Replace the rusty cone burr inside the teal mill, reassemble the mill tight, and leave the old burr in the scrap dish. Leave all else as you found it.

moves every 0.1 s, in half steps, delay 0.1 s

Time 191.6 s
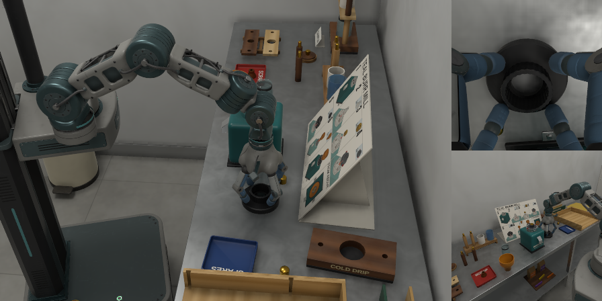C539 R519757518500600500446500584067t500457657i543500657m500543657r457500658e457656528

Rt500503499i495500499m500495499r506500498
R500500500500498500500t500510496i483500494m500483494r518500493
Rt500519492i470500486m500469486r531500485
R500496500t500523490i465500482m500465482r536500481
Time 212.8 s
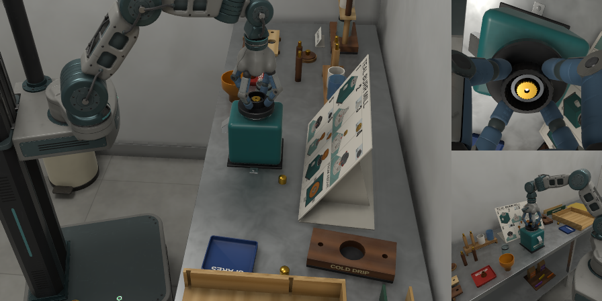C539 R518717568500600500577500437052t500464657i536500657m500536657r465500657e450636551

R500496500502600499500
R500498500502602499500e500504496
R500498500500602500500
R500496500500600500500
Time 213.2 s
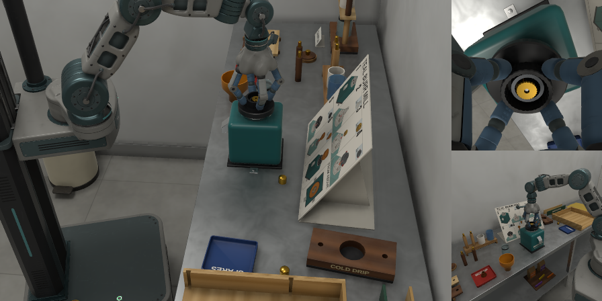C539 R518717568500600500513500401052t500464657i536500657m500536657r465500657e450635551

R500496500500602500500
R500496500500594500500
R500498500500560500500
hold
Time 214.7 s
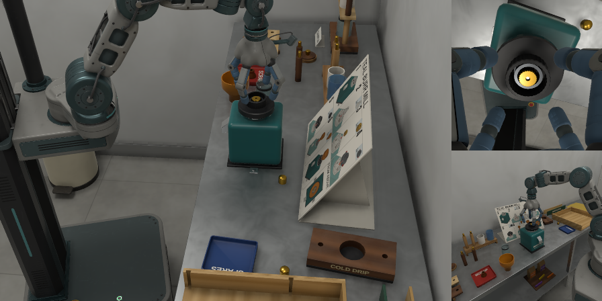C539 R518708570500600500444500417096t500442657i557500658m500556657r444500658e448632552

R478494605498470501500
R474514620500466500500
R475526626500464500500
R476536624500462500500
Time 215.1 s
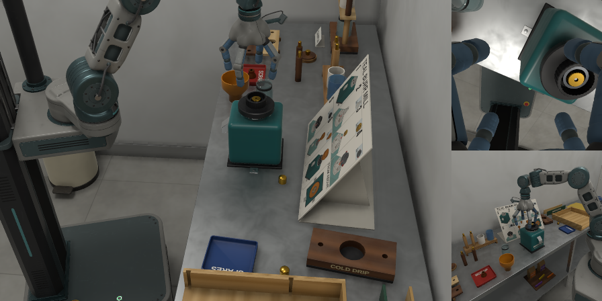C539 R514706590500600500461500408111t500435657i565500658m500565657r435500657e448632560

R475542622500462500500
R474546620502462499500
R475550617503462501500e521528565
R478556609501466502500e522534567
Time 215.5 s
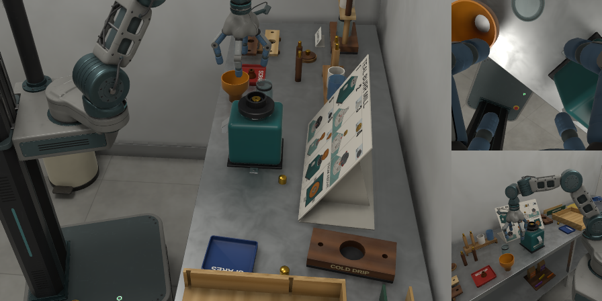C539 R508715616500600499489500401111t500435657i565500658m500565657r435500657e452635574

R480558600500470500500e518532567
R485550573502480499500e510524546
R491538544502490499500e505520526
R496520515e502512510
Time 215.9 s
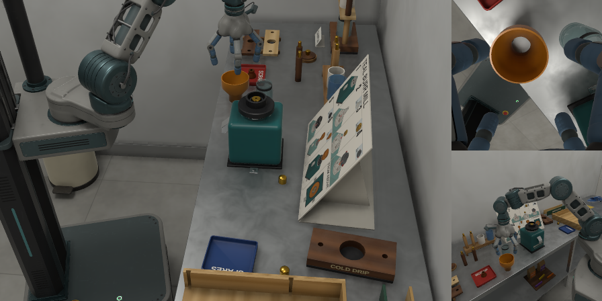C539 R504727638500600499511499401111t500435657i565500658m500565657r435500657e456642588

Re501502502
R500500500
hold
R500504500
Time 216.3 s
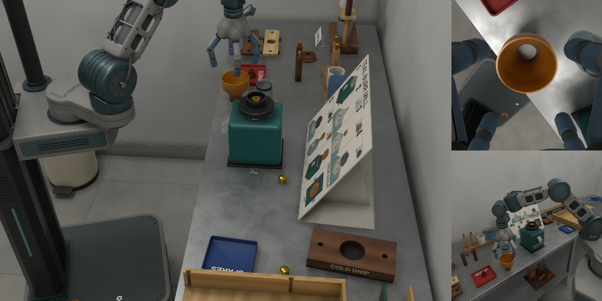C539 R504729640500600500512500401111t500435657i565500658m500565657r435500657e457643589

R500522500
R502544499
R503560501
R503566501
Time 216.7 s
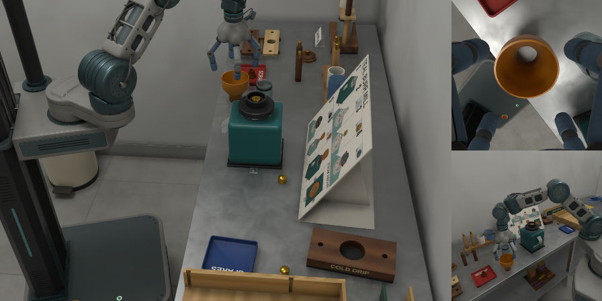C539 R504734640500600500512500401111t500435657i565500658m500565657r435500657e457645590

R501552502
R500534500
R499516498
hold
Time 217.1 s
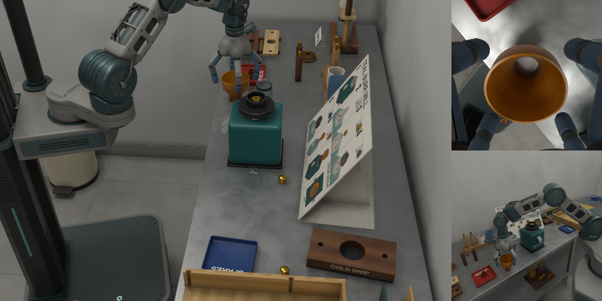C539 R504745640500600500512500401111t500435657i565500658m500565657r435500657e460649593

R500500500
hold
Rt500507500i494500500m500494500r506500500
Rt500513500i488500500m500488500r513500500
R500500500500498500500t500513500i488500500m500488500
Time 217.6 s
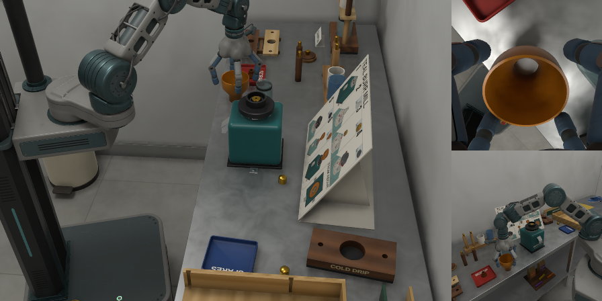C539 R504746640500600500512500401105t500439657i563500658m500563657r438500657e460649593

Rt500505500i489500500m500489500r511500500
R498498501t500504500i495500500m500495500r505500500
Rt500501500i499500500m500498500r502500500
R500496500t500505500i494500499m500494499r506500499
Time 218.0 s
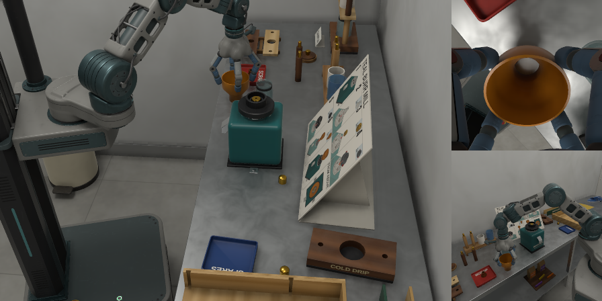C539 R504746640500600500513500401088t500447657i553500658m500554658r446500658e460649593

R499480498500498500500t500508499i489500498m500488498r512500498
R501458497500494500500t500509499i487500498m500486498r514500498
R502428490500484500500
R504406480500470500500
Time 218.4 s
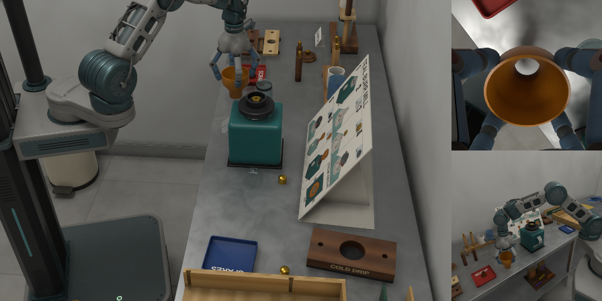C539 R504739640500600500516500401086t500449657i552500657m500554657r447500657e459647592

R507396464500452500500e478468457
R511394448500438500500
R513400432500432500500
R516408424498430501500
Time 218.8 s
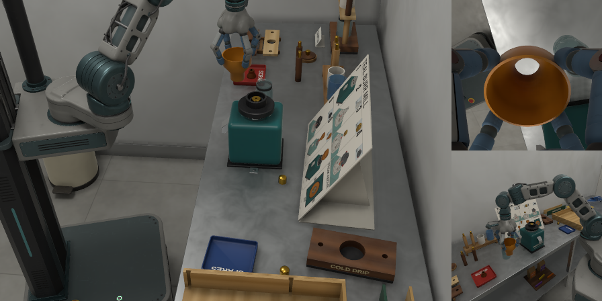C539 R506717631501600501552500414086t500449657i552500657m500554657r447500657e454640583

R520416414498432501500
R521422407498432501500
R521432398498432501500
R520440396500430500500
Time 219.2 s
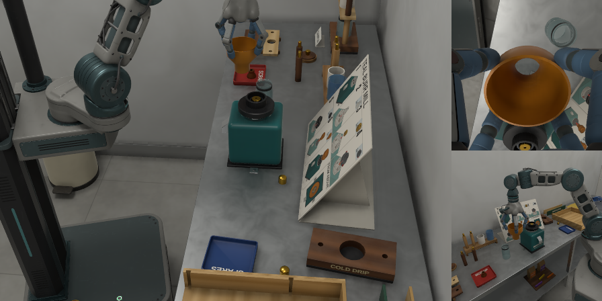C539 R510700612501600500587500451086t500449657i552500657m500554657r447500657e450633572

R523448392500430500500
R523456388498432501500
R524468385498432501500e496498458
R525484387498436501500e500494462
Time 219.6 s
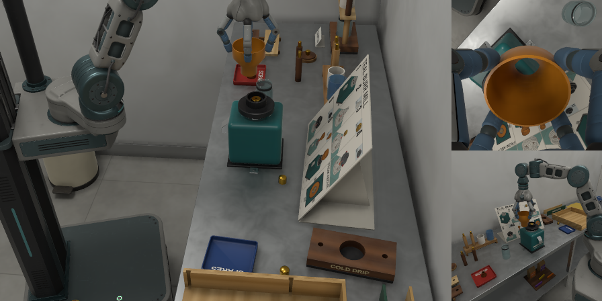C539 R514689588500600500600500501086t500449657i552500657m500554657r447500657e448630561

R521506407498452501500e499496470
R516524429500468500500e499500474
R508532459500484500500
R504530485500494500500
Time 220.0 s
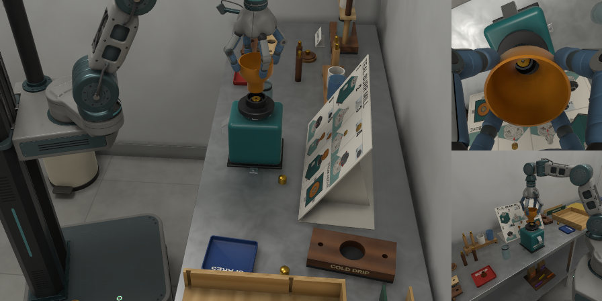C539 R518691569500600501595500532086t500449657i552500657m500554657r447500657e448630553

R501520497
hold
hold
hold
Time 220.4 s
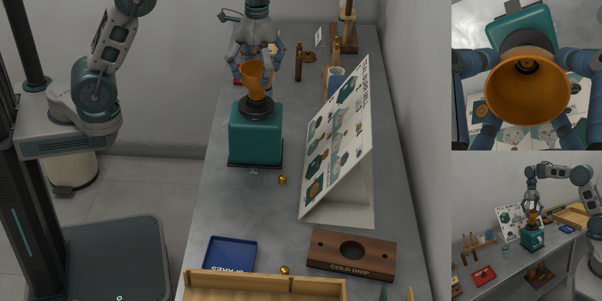C539 R518695568500600500594500534086t500449657i552500657m500554657r447500657e448630552

hold
R499504503
R499508503
R498510501
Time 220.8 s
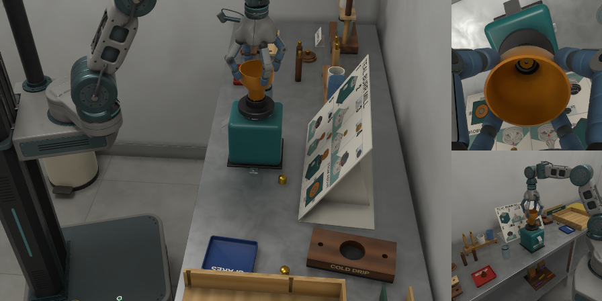C539 R518695569500600500594500534086t500449657i552500657m500554657r447500657e448630552

R498510501
R500510500
R500510500
R500510500
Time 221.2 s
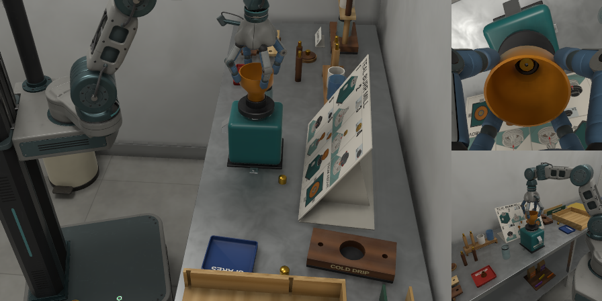C539 R518698569500600500594500534086t500449657i552500657m500554657r447500657e448630552

R500510500
R500500500
hold
hold
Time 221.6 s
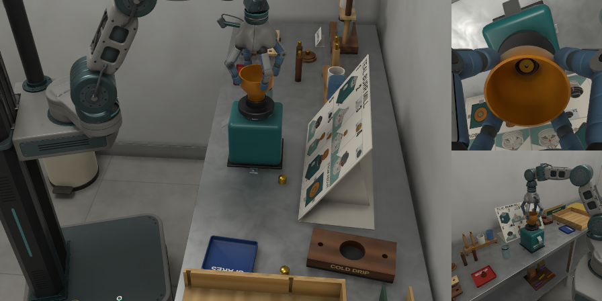C539 R518698569500600500594500534086t500449657i552500657m500554657r447500657e448631552

hold
hold
hold
R503500501
R503502503
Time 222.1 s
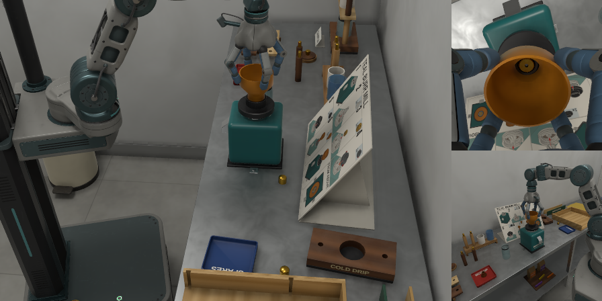C539 R518698569500600500594500534086t500449657i552500657m500554657r447500657e448630552

hold
R500500504
R497500503
R495500503
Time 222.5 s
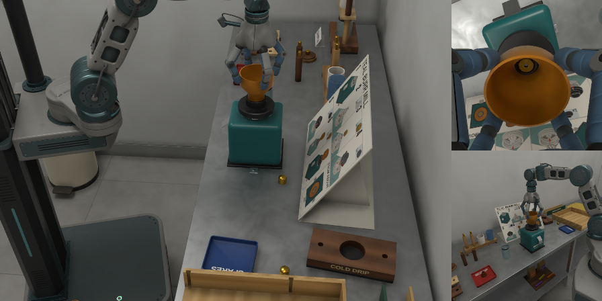C539 R518698569500600500594500533086t500449657i552500657m500553658r447500657e448631553

R496500500
R497500497
R498500496m499487498
R500500496m499487498
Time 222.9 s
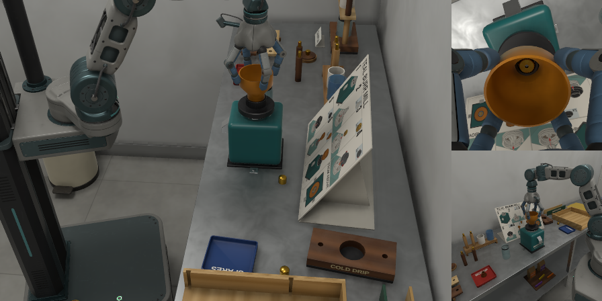C539 R518698569500600500594500534086t500449657i552500657m500554657r447500657e447630552

R503500497m499487498
R504500500m499487498
R503500503m499487498
R503498505m499487498
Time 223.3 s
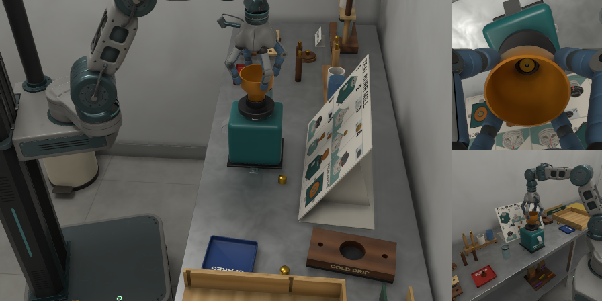C539 R518699568500600500594500534086t500449657i552500657m500553657r447500657e448630552

R499498503m499487498
Ri488499498m499487498r513499498
R498500501i488499498m498487498r513499498
Ri488499498m498487498r513499498
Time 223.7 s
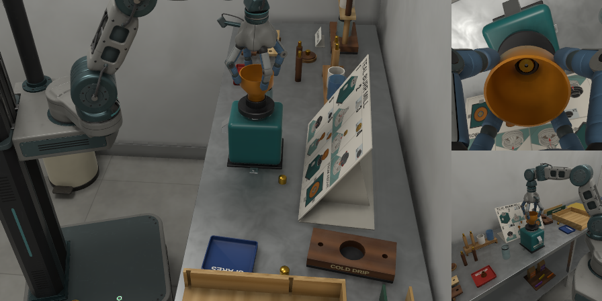C539 R518698569500600500594500534086t500449657i552500657m500553657r447500657e448631552

Ri488499498m498487498r513499498
Ri488499498m498487498r513499498
Ri488499498m498487498r513499498
R500502500i488499498m498487498r513499498
R500506500i488499498m498487498r513499498
R500510500i488499498m498487498r513499498
R500510500i488499498m498487498r513499498
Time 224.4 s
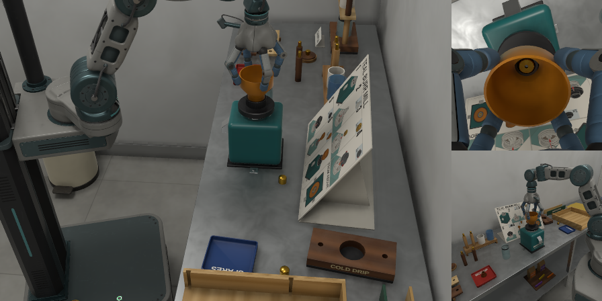C539 R518699569500600500594500534086t500449657i552500657m500553657r447500657e448631552

R500510500i488499498m498487498r513499498
R498510501i488499498m498487498r513499498
Ri488499498m498487498r513499498
Ri488499498m498487498r513499498
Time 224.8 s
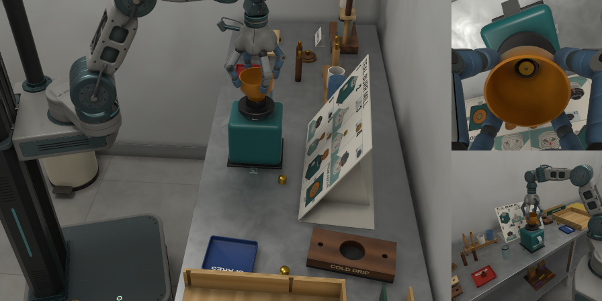C539 R518701569500600500594500534086t500449657i552500657m500553657r447500657e448631552

Ri488499498m498487498r513499498
Ri488499498m498487498r513499498
R500500500i488499498m498487498r513499498
Ri488499498m498487498r513499498
Ri488499498m498487498r513499498
Ri489499498m498487498r513499498
Rt500507499i490499499m498489499r511499499
R500502500t500503500i496500500m499495500r505500500
R500504500t500499500i501500500m500501500r499500500
R500504500500498500500t500497500i503500500m500503500r497500500
Rt500495500i505500500m500505500r495500500
R500486500t500485500i514500500m500514500r486500500
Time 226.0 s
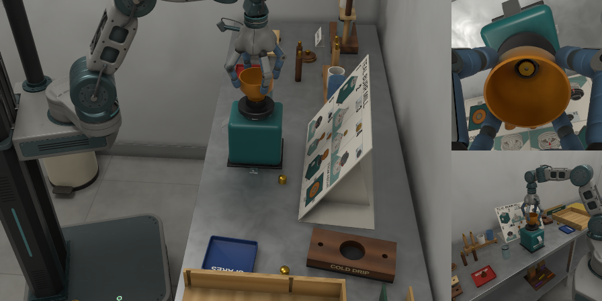C539 R518701569500600500594500534090t500446657i554500658m500556658r445500657e448631552

R500464500500502500500t500480500i520500500m500519500r481500500
R494442501i516500500m500515500
R483430501
R457428502
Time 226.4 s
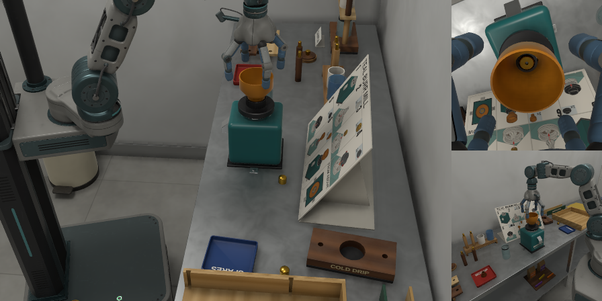C539 R517692569500600500594500534127t500427657i573500658m500573658r427500658e447630553

R427434503e439480482
R407444503e422480474
R403458501e418480476
R421476501e432484481
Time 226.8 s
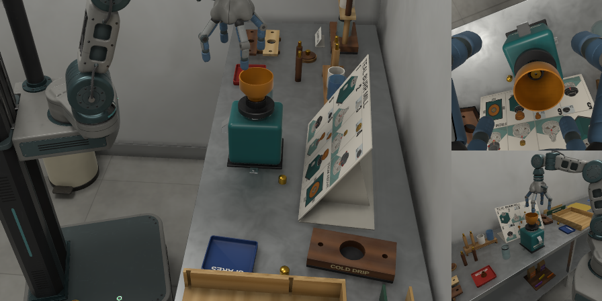C539 R501679569501600500594499534130t500426657i574500658m500574658r426500657e435625549

R444488504
R470494501
R489498501
hold
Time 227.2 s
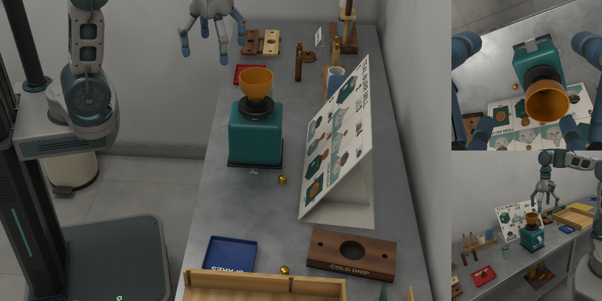C539 R491676570501600500594499534130t500426657i574500658m500574658r426500657e423623546

hold
hold
hold
hold
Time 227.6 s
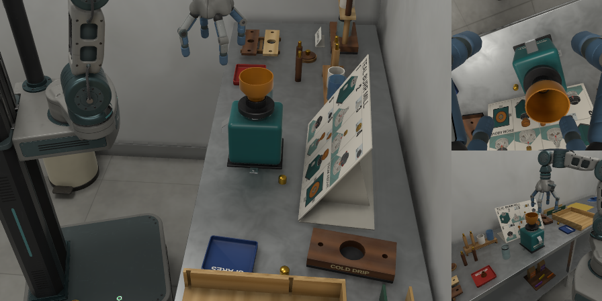C539 R491676570500600500594500534130t500426657i574500658m500574658r426500657e423623546

hold
hold
hold
hold
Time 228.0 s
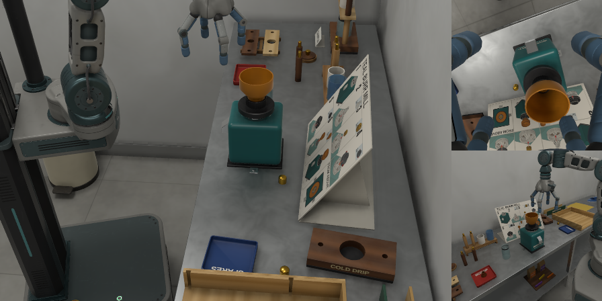C539 R491676570500600500594500534130t500426657i574500658m500574658r426500657e423623546

done
